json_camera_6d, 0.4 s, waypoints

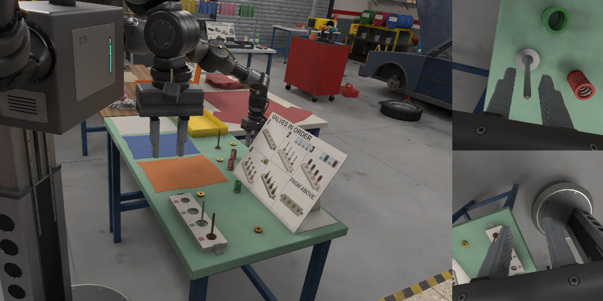R -108 -2 671, -11 91 41, -93 6 -37, 36. L 114 -32 1631, -11 90 41, -86 12 -49, 28. Base. Camera 697, 11 -91 -41
{"right": {"position": [-0.108, -0.002, 0.671], "rotation": [0.356, 0.420, -0.835, -0.929, 0.057, -0.367], "gripper": 0.036}, "left": {"position": [0.114, -0.032, 1.631], "rotation": [0.495, 0.408, -0.767, -0.862, 0.120, -0.492], "gripper": 0.028}, "base": [0.000, 0.000, 0.000]}

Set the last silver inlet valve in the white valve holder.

{"right": {"position": [-0.108, -0.002, 0.671], "rotation": [0.356, 0.420, -0.835, -0.929, 0.057, -0.367], "gripper": 0.036}, "left": {"position": [0.114, -0.031, 1.632], "rotation": [0.495, 0.406, -0.768, -0.862, 0.117, -0.493], "gripper": 0.000}, "base": [0.000, 0.000, 0.001]}
